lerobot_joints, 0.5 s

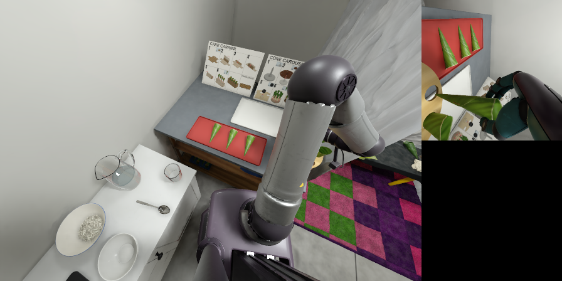R joints 1 35 -62 115 -96 -96 -23, 452 -173 244, 78 -2 -62, 3 100 0, 34, tips 15 23 124, 24 71 125, 6 73 125, -10 43 56, -22 42 51. Torso joints 709. Base. Head 8 58. Camera 9 163 760, 52 7 -85, 14 -99 0
{"j1.pos": 0.9, "j2.pos": 34.7, "j3.pos": -61.6, "j4.pos": 115.1, "j5.pos": -95.7, "j6.pos": -96.3, "j7.pos": -22.8, "grip.pos": 35, "thumb_x.pos": 15.1, "thumb_y.pos": 23.1, "thumb_z.pos": 124.0, "index_x.pos": 23.7, "index_y.pos": 70.8, "index_z.pos": 125.1, "middle_x.pos": 5.8, "middle_y.pos": 73.0, "middle_z.pos": 125.0, "ring_x.pos": -10.3, "ring_y.pos": 43.1, "ring_z.pos": 56.2, "little_x.pos": -21.9, "little_y.pos": 41.6, "little_z.pos": 51.1, "t1.pos": 708.5, "forward.pos": 0.0, "left.pos": 0.0, "turn_left.pos": 0.0, "pan.pos": 8.1, "tilt.pos": 58.0}

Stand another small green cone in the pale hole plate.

{"j1.pos": 6.1, "j2.pos": 44.4, "j3.pos": -54.9, "j4.pos": 115.5, "j5.pos": -90.9, "j6.pos": -95.7, "j7.pos": -29.9, "grip.pos": 20, "thumb_x.pos": 16.3, "thumb_y.pos": 32.0, "thumb_z.pos": 122.5, "index_x.pos": 22.9, "index_y.pos": 66.3, "index_z.pos": 124.4, "middle_x.pos": 5.7, "middle_y.pos": 69.0, "middle_z.pos": 124.0, "ring_x.pos": -10.4, "ring_y.pos": 43.3, "ring_z.pos": 56.1, "little_x.pos": -21.5, "little_y.pos": 41.5, "little_z.pos": 51.1, "t1.pos": 708.5, "forward.pos": 0.0, "left.pos": -0.1, "turn_left.pos": 0.0, "pan.pos": 8.0, "tilt.pos": 58.0}
